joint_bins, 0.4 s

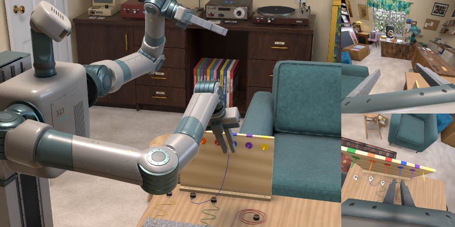R joints 81 -3 -72 91 -107 82 -9, 556 254 211, 13 45 -88, 97 12 21, 17. L joints 6 80 58 135 -101 92 55, 446 520 528, 93 10 -35, 20 -94 27, 128. Torso joints 655. Camera 1015 -1359 1020, -35 86 -38, 93 37 -2

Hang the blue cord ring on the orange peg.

127 129 127 167 130 143 169 24 128 128 128 128 128 128 128 255 128
